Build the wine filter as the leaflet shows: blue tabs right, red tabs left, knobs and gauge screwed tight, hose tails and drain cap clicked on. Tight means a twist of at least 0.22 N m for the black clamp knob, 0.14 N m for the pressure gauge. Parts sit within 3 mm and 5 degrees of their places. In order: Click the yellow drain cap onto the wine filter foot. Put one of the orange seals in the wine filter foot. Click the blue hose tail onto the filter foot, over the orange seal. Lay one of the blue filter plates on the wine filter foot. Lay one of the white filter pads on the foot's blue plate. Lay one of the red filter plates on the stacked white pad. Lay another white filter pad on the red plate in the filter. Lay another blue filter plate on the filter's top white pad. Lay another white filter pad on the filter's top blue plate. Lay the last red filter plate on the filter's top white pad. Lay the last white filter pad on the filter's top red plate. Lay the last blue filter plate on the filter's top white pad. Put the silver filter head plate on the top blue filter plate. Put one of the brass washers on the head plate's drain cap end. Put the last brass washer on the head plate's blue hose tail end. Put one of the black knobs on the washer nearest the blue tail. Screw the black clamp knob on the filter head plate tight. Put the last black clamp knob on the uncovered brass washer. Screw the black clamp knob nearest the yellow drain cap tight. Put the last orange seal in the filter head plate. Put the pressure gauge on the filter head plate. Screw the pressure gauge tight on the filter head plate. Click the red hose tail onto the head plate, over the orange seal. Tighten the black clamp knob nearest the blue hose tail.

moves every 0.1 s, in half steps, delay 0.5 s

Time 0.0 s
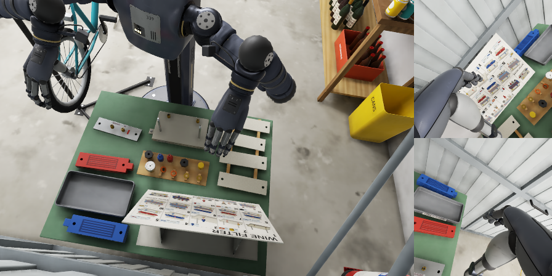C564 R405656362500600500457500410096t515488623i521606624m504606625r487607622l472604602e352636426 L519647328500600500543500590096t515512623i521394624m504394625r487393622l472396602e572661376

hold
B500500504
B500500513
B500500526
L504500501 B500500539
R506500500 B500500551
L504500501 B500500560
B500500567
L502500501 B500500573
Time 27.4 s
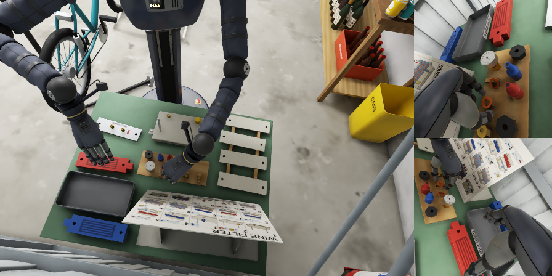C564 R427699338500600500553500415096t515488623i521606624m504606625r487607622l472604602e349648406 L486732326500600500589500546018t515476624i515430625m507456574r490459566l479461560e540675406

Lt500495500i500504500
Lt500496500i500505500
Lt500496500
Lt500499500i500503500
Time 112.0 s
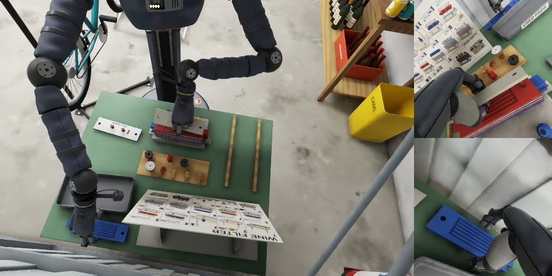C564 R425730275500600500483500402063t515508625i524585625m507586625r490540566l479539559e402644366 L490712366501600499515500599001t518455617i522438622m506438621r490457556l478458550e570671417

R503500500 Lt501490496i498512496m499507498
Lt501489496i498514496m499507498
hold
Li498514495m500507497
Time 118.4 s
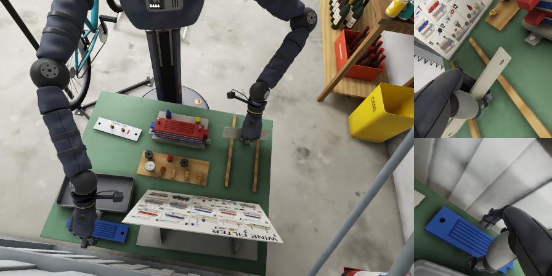C564 R425730275500600500483500402063t515508625i524585625m507586625r490540566l479539559e403645366 L558733365513599503526494596000t518450620i526446626m505457620r490456555l478458550e601655449

Lt497511504i498498500m501490504r500502506l500501504
Lt498512503i498496500m501490503r500501504l500501503
Lm500493501r500501506l501501505
Lt499506501m500495501r500501505l501501504
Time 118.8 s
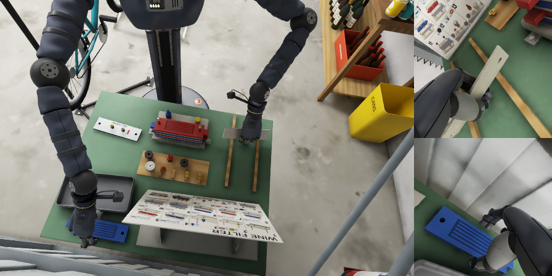C564 R425730275500600500483500402063t515508625i524585625m507586625r490540566l479539559e403645366 L558733365513599503526494596000t518453620i527442625m505452620r490457556l478458551e601655449

Ll501500504
Lt500505500i499496500m500495500l500500502
L500500503m500496500r500500501
L502500504t500506500i500495500m500495500
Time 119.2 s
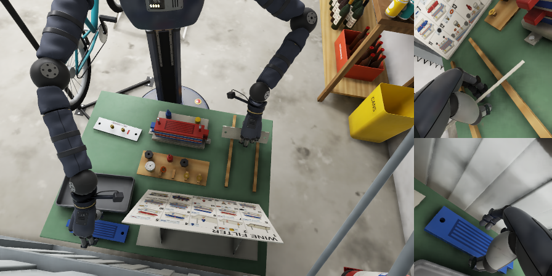C564 R425730275500600500483500402063t515508625i524585625m507586625r490540566l479539559e403645366 L558733365513599503526494596014t516467624i524437625m506438625r490459561l478461555e601655449

L502500507t500505500i500495500m500495500
L502500507t500506500i500493500m500494500
L502500507t500506500i500492500m500494500
L502500507t500506500i500492500m500495500
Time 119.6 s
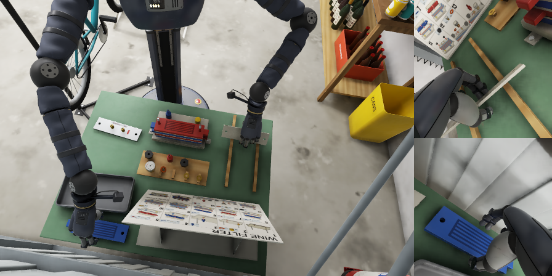C564 R425730275500600500483500402063t515508625i524585625m507586625r490540566l479539559e403645366 L558733365513599503526494596024t515472624i524433625m506433625r490460565l479461559e601654449

L502500507t500506500i500491500m500495500
L502500507t500506500i500491500m500495500
L502500507t500506500i500490500m500494500
L502500507t500506500i500491500m500495500
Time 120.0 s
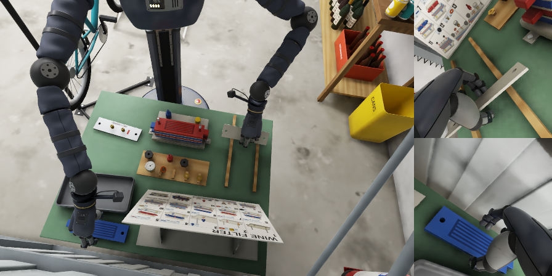C564 R425730275500600500483500402063t515508625i524585625m507586625r490540566l479539559e403645366 L558733367513599503526494596038t515479624i524426625m506426625r490460566l479461559e602654450

L502500507t500506500i500491500m500494500
L502500507t500506500i500493500m500494500
L502502507t500506500i500493500m500493500
L502502507t500506500i500494500m500494500
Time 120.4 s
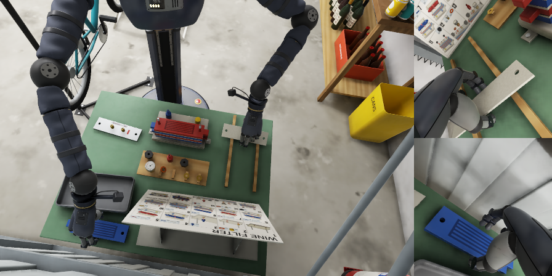C564 R425730275500600500483500401063t515508625i524585625m507586625r490540566l479539559e403645366 L559733368513599503526494596054t515486624i523416625m506420625r490460566l479461559e602653451

L502500507t500506500i500493499m500494500
L502500504
Li500501500
Li500505501
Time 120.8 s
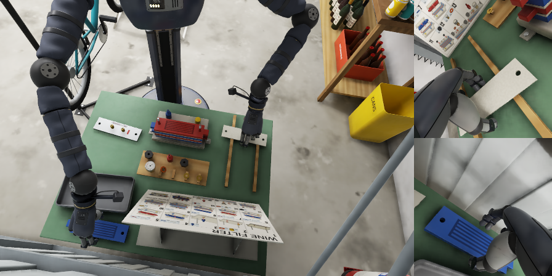C564 R425730275500600500483500401063t515508625i524585625m507586625r490540566l479539559e403645366 L559733370513599503526494596070t515494624i523406625m506412625r490460566l479461559e603653452

L502496501500500503500t500501500i500506501
L502490501498500506500
L502482501497500510500
L502478501498500512500
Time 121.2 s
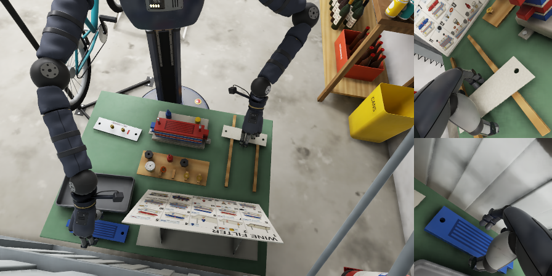C564 R425730275500600500483500402063t515508625i524585625m507586625r490540566l479539559e403645366 L560733371513599503526494596081t515499624i523400624m506406625r490460566l479461559e603653453

L500476500497500513500
L502480501498500512500
L502484501498500509500
L500490500498500506500
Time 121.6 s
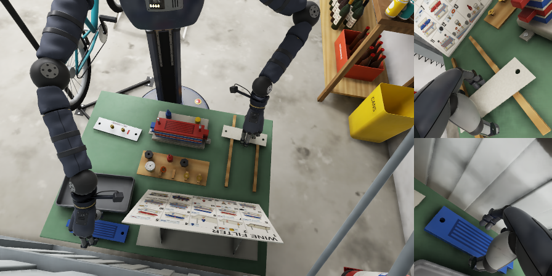C564 R425730275500600500483500402063t515508625i524585625m507586625r490540566l479539559e403645366 L560731371509600502526496596079t515500624i523406625m506406625r490460566l479461559e604651455

L500496500
hold
hold
hold
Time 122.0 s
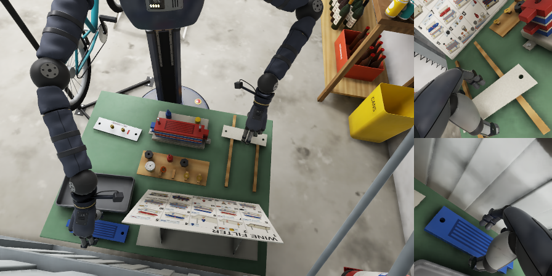C564 R425730275500600500483500402063t515508625i524585625m507586625r490540566l479539559e403645366 L560727371501600500527500596079t515501624i523406625m506406625r490460566l479461559e606648457

L497502497500498500500t500497500i500503500m500503500
L494502492500494500500t500495500i500505500m500505500
L492504491500492500500t500495500i500505500m500505500
L491504492502492501500t500495500i500505500m500505500
L494506495t500499500i500501500m500501500
L498508499t500491500i500504500m500504500r500500499l500500499
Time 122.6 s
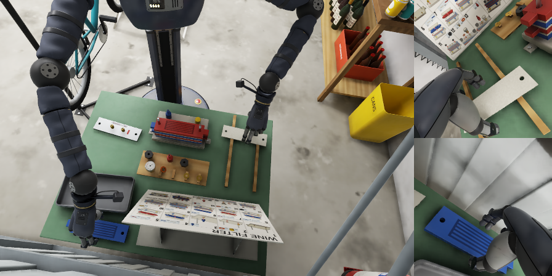C564 R425730275500600500483500402063t515508625i524585625m507586625r490540566l479539559e403645366 L560726371500600499526501596079t515500624i523406625m506406625r490460566l479461559e606648457

L500516503t500497500i500502500m500502500r499500500l501500500
L499520502t500491500i500505500m500505500r500500499
L500520500t500502500i501500500m501500500r500500501l500500501
L500514500i500499500m500499500
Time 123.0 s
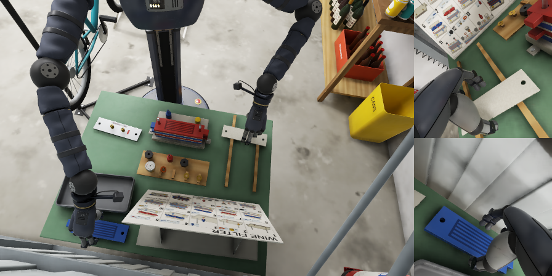C564 R425730275500600500483500402063t515508625i524585625m507586625r490540566l479539559e403645366 L558727369499600500521500598067t515494624i523413625m506413625r490460566l479461559e604650455

L500508500i500498500
hold
hold
Lt500496500i500504500m500504500
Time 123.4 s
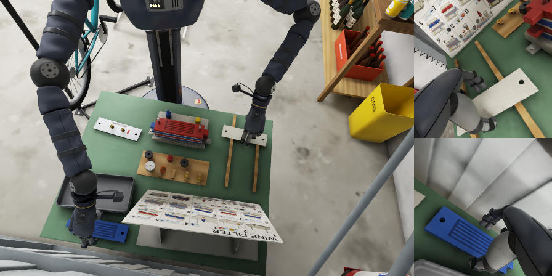C564 R425730275500600500483500402063t515508625i524585625m507586625r490540566l479539559e403645366 L558731369499600500521500598056t515488624i523417625m506416625r490460565l479461559e604652455

Lt500495500i500505500m500505500
Lt500495500i500505500m500505500
Lt500496500i500505500m500505500
Lt501500500i500501500m500501500
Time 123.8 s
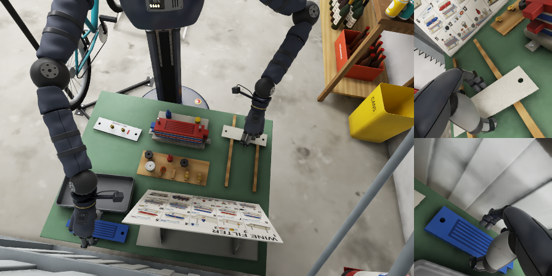C564 R425730275500600500483500402063t515508625i524585625m507586625r490540566l479539559e403645366 L558732369499600500521500598062t515492624i524415625m506415625r490460566l478461560e603652455

Lt501488499i500505500m500505499r500500498l500500499
L500498500t501476496i499510499m500509498r500500497l501500497
L497484500t502468493i499514498m500514496r500500497
L497464500t502471493r500500497l501499497
L490436499t502469493i499517497m499517496r500500497l501499497
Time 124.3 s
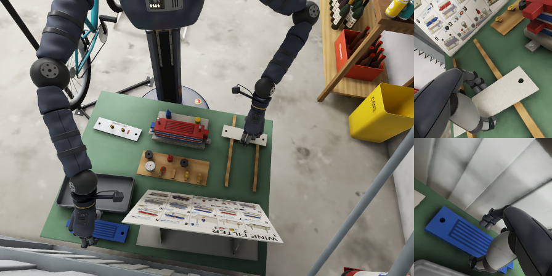C564 R425730275500600500483500402063t515508625i524585625m507586625r490540566l479539559e403645366 L558732369499600500521500598053t515488625i524420625m506420625r490460566l478461560e603652455

L482414500r500500497e513464500
L466406500r500500497l500500498e509468492
L452408498501498498500e504482483
L433420498m500516496r500499497l500500498e494498466
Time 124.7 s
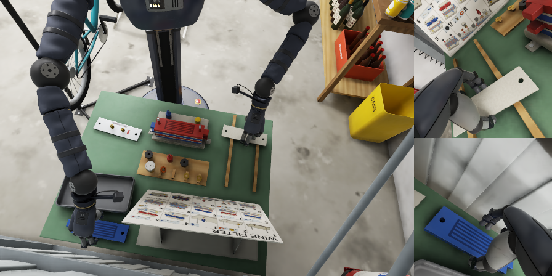C564 R425730275500600500483500402063t515508625i524585625m507586625r490540566l479539559e403645366 L558730369499600500521500598050t515485624i524420625m507420625r490460563l479461557e604651455

L417434495500498500500
L405452495
L398466497500498500500r499499499l500499499
L393478496
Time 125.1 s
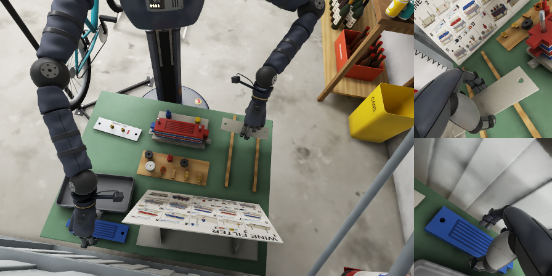C564 R425730275500600500483500402063t515508625i524585625m507586625r490540566l479539559e403645366 L552712369499600500521500598050t515486624i524421625m506421625r490460560l479460554e606645454

L390486496500498500500e442540411
L390490496t503469493r500499499l500499499e432538410
L390490496500498500500e424536414
L393496496500496500500e417536421
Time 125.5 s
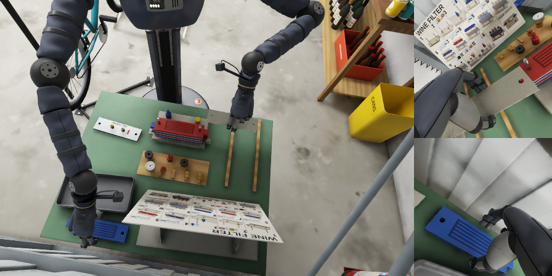C564 R425730275500600500483500402063t515508625i524585625m507586625r490540566l479539559e403645366 L534699368500600500520500598050t515486624i524421625m507421625r490459557l479460552e601650442

L402504498e418530433
L423516498
L449528498
L473528501
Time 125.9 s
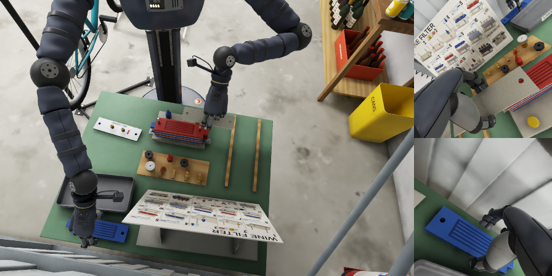C564 R425730275500600500483500402063t515508625i524585625m507586625r490540566l479539559e403645366 L511696367500600500518500598050t515486624i524421625m507421625r490458556l478459551e587659423

L490522502
L500512500
L500504500
hold
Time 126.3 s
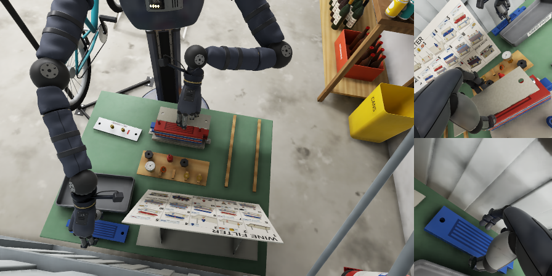C564 R424730275500600500483500402063t515508625i524585625m507586625r490540566l479539559e403645366 L492698367500600500516500599050t515486624i524421625m507421625r490458556l478458551e573665413

L500500500500498500500
hold
hold
hold
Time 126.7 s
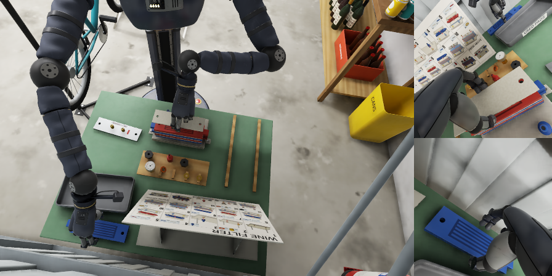C564 R425730275500600500483500402063t515508625i524585625m507586625r490540566l479539559e403645366 L490702367500600500516500599050t515486624i524421625m507421625r490458556l478458551e571666413

hold
L500502500
L500506500499500502500
L502508501
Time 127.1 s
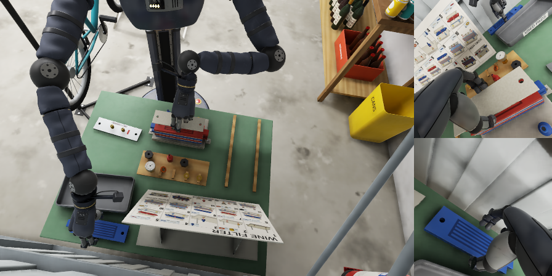C564 R425730275500600500483500402063t515508625i524585625m507586625r490540566l479539559e403645366 L490702367500600500516500599050t515486624i524421625m507421625r490458556l478458551e571666413

L502508501
L502508501
L500508500
L500508500
hold
L500502500
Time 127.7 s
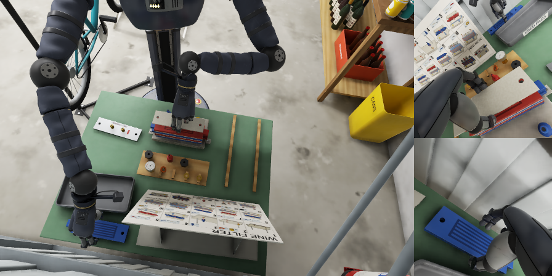C564 R425730275500600500483500402063t515508625i524585625m507586625r490540566l479539559e403645366 L490704367499600499516501599050t515486624i524421625m507421625r490458556l478458551e572667414

L500502500
hold
hold
hold
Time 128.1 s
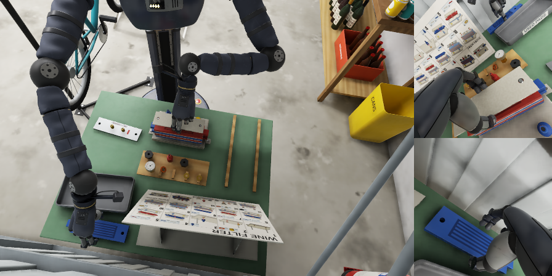C564 R425730275500600500483500402063t515508625i524585625m507586625r490540566l479539559e403645366 L490705367499600499516501599050t515486624i524421625m507421625r490458556l478458551e572668415

R500502500
R500506500 L500504500
R500512500 L500508500t504468492i498516497r500499500
R500516503 L502510501
R500514503 L502512501
R499508502t500504500i500495500m500496500 L500512500
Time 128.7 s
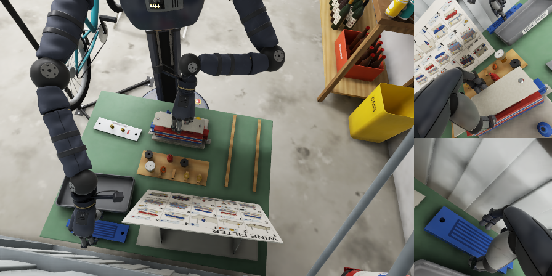C564 R425730275500600500483500402063t515508625i524585625m507586625r490540566l479539559e403645366 L490705367499600499516501599050t515486624i524421625m507421625r490458556l478458551e572668415

R500504500i500494500m500495500 L500512500
Rt500504500m500495500 L500512500
Rt500504500i500495500m500495500 L500512500
Rt500499500i499500500m500495500 L500512500
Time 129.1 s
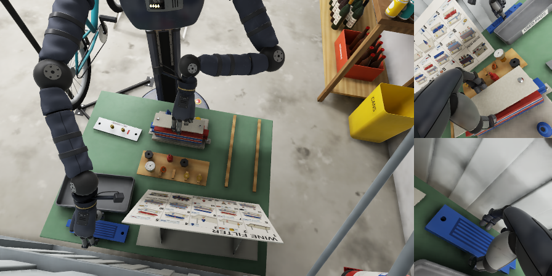C564 R425733275500600500483500401063t515508625i524585625m507586625r490540566l479539559e405647366 L490707367499600499516501599050t516486624i524421625m507421625r490457556l478458551e572669416

Rt500504500i500498500m500498500 L500512500
R500498500t501517498i499493499m500494498r500500498l500500498 L500512500t502469492
R500496500t502529495i499487498m499489497r500500497 L500512500499498502500e502500501
R500492500t502531494i499485498m499487497r500500497l501500497 L500512500
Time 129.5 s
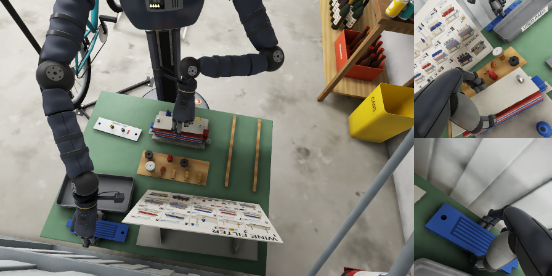C564 R425734275500600500483500402054t515511625i524580625m506581625r490540566l479539559e405648366 L490710367499600499516501599050t516486624i524421625m507421625r490457556l478458551e571670417

R500484500t502531493i499483497m499484496r500500497 L502508501
R500480500m500484496r500500497l501500498 L502504501
R499478502r500500497l500500498e487476497
R502478501r500500497l500500498
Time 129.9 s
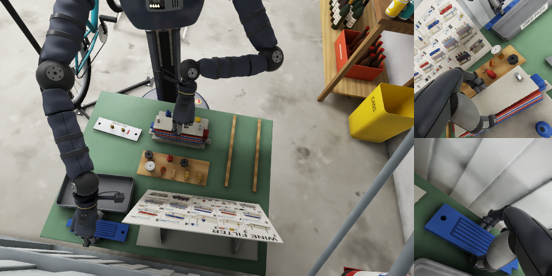C564 R425734275500600500483500401051t515513624i524579625m507579625r490540565l479539558e405647366 L490713367499600499515501599050t516486624i524421625m507421625r490457556l478458551e572670417

R500482500
R499488502r500501497l500501498
hold
R500498500 L499500502
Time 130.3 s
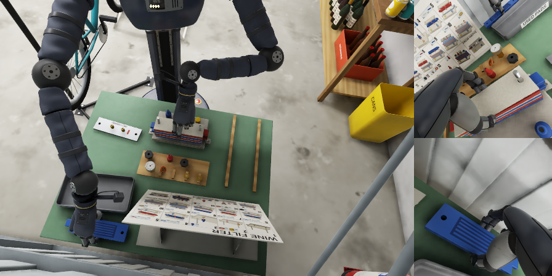C564 R425731275500600500483500402050t515514625i524578625m506579625r490540561l479540555e403644366 L490714367499600499515501599050t516486624i524421625m507421625r490457556l478458551e572671418

Rr500501499l500501499
hold
R500496500 Lt501476495i499512498m499512497
R500488503r499501499l500501499 Lt500492499i500504499m500504499
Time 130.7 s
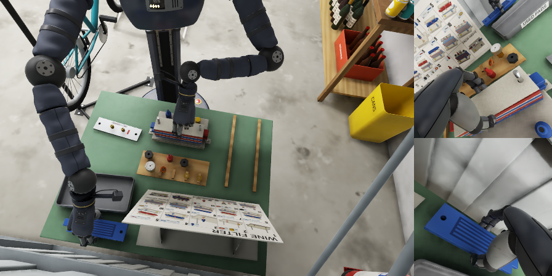C564 R425727275500600500483500402050t515514625i524578625m507579625r490540558l479540553e401642365 L490714367499600499515501599050t516486624i524421625m507421625r490457556l478458551e572671418

R502476507 L502498501t500501500i500499500m500499500
R503454518 L506492500t500502500i500498500m500498500
R505432528 L516484500t501503500i500497500m500497500
R507416541e441430508 L538474501t500503500i500496500m500496500
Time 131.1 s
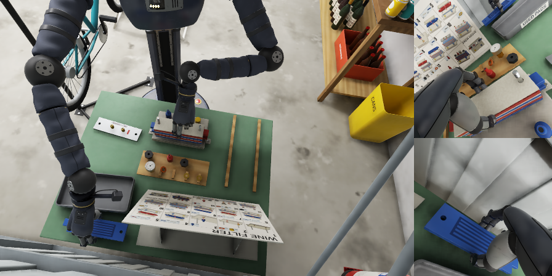C564 R425727275500600500483500401050t515514625i524578625m507579625r490541557l478541552e401642365 L490714367499600499515501599050t516486624i524421625m507421625r490457556l478458551e572671418

R512412550 L562472501501500498500t500506500i500494500m500494500r500502503l500501504
R516412555 L585476502t500504500i500496500m500496500r500501503l500501503
R520416559501498498500 L601480502t500502500r500502506l501502506
R529426564t503531492r500501500 L607482501r500500504l500501503
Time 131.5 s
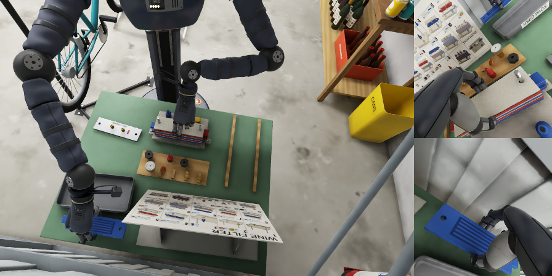C564 R425718278500600500483500402050t515514625i524578625m507579625r490542556l478542551e393634366 L491713367499600499515501599056t515489624i524419625m507418625r490457556l478458551e573670418

R538442572e476460513 L605482500r500500504l500500503e570446563
R550460577e491468508 L605482500t500499500r500500502l500500502e565442563
R557476581e503482500 L607482501r500500502l501501502
R565488581e514492493 L608482500500498500500l501500501
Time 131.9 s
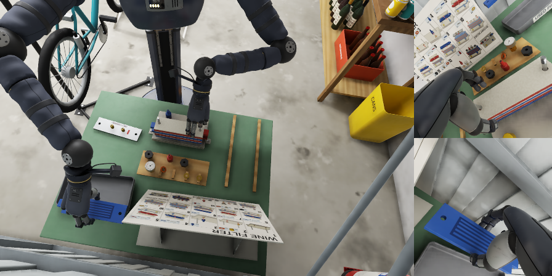C564 R428700289500600499483499401050t515514625i524578625m507579625r490542556l478542551e381621369 L508708367499600500515501599065t515494624i524413625m507413625r490459560l478460555e586663426

R567496581e523494488 L606482499r500501501l501500501
R565500581e527498486 L601482499r500501501
R565502581e534496485 L594484501501500498500r500501501
R566500580 L572488501
